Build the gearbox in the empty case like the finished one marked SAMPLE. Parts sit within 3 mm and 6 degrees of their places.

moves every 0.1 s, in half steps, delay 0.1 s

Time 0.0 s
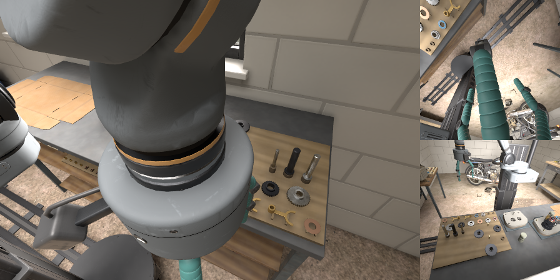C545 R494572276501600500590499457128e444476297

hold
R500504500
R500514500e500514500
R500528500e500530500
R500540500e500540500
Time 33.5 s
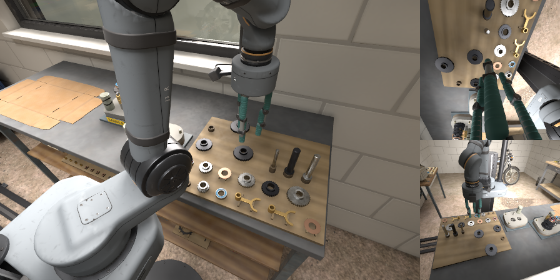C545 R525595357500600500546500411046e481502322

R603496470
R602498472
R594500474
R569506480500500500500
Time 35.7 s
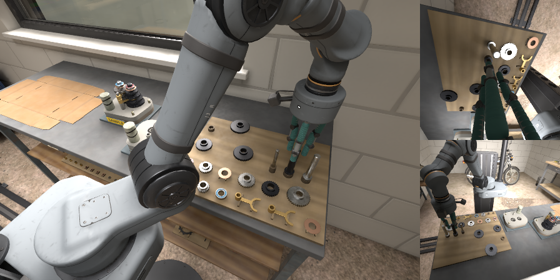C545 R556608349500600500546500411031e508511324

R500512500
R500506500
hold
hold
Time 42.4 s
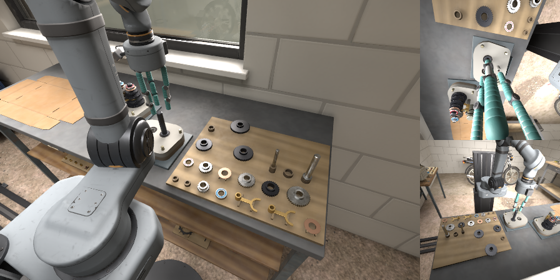C545 R456592390500600501546501411045e452501334

R596498459
R601502455
R601502455
R600502457
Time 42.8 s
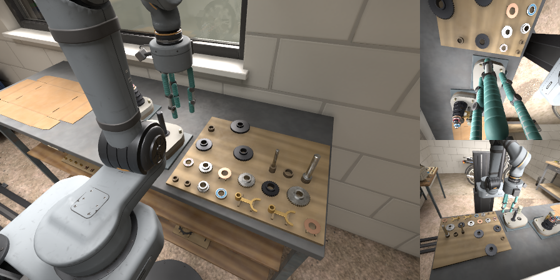C545 R474591382500600501546501411048e459501328

R601504458
R601504458
R602502456
R600502457
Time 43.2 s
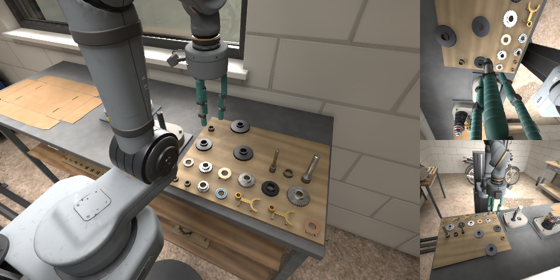C545 R499592372500600500546500411048e468501325

R600504457
R601504458
R601502458500500500500
R600502457
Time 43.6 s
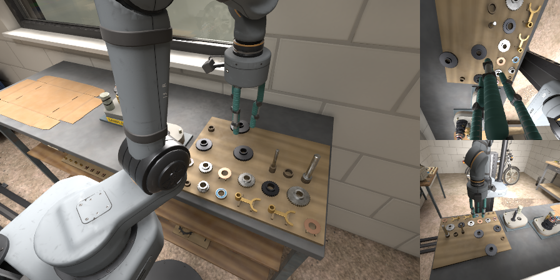C545 R518592364500600500546500411048e479502324

R600504457
R600504457
R600504457
R602504456
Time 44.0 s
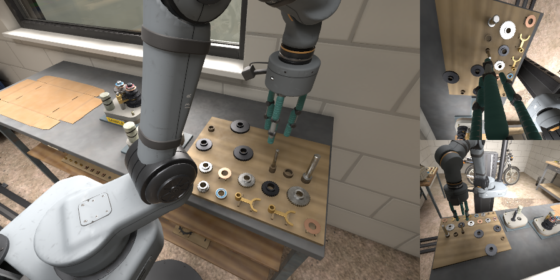C545 R540593355499600500546500411048e494504323

R599502458
R592504461
R571510470
R546514481
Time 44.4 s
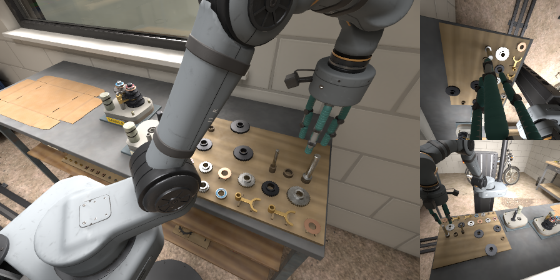C545 R564594345499600500546500411048e510511321

R523514493
R508512498
R500508500
R499504502
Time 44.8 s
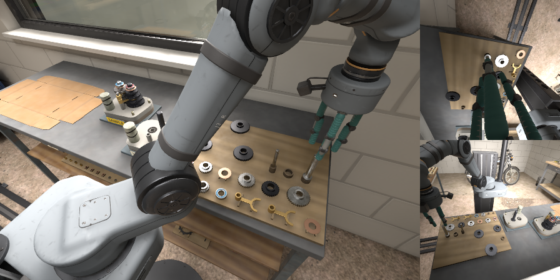C545 R568597343500600500546500411048e515513320

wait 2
R500500500
hold
R500502500500500500481
R500516500
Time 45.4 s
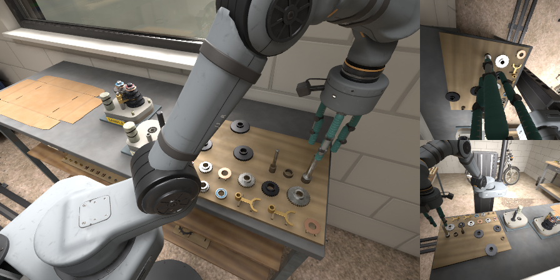C545 R568597343500600500546500411048e515513321

R500532500
R500540500
R500542500
R498536499
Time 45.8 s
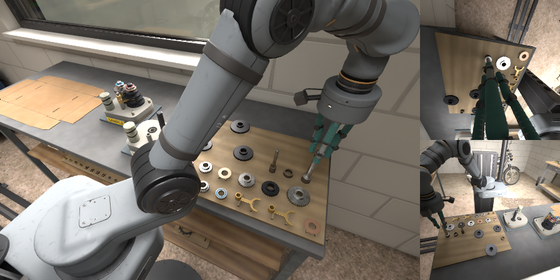C545 R568604343500600500546500411029e516514321

R498530499
R500522500
R500514500
hold
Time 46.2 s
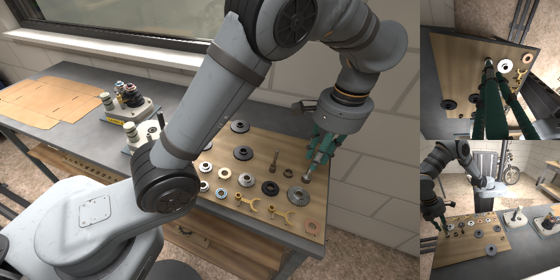C545 R568610343500600500546500411029e518515322

hold
hold
R500500500500500500479
hold
hold
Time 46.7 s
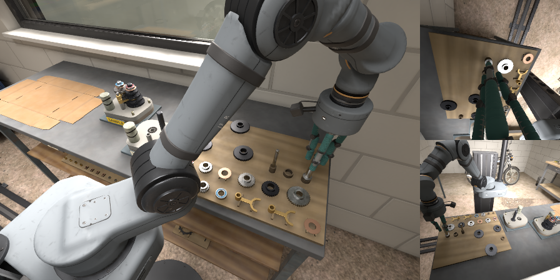C545 R568610343500600500546500411026e518516322

hold
hold
hold
hold
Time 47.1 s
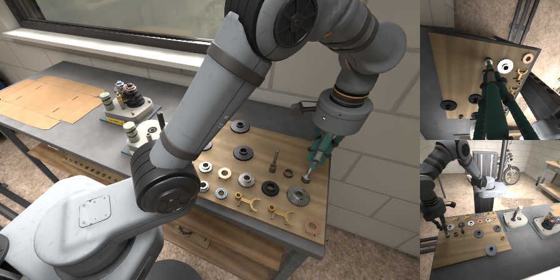C545 R568610343500600500546500411016e518516322

hold
hold
hold
R500472500
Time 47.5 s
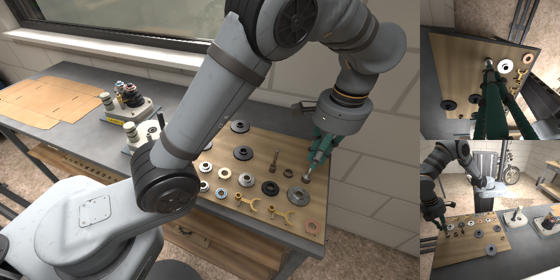C545 R568610343500600500546500411016e518516322

R496444502
R481420509
R459408518
R441410526
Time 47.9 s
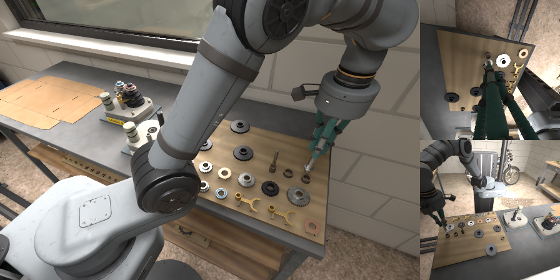C545 R565598344500600500546500411015e514513321

R428420532
R415440538
R406458542
R398474544
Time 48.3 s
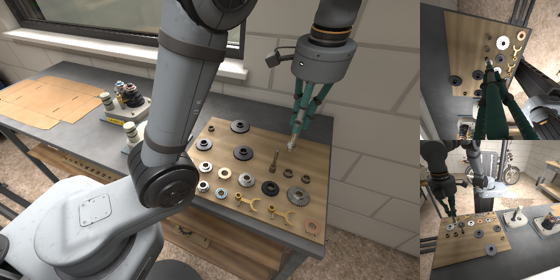C545 R549582351501600500546500411015e500506321

R395486545e434484498
R395490545
R398490544
R397488546
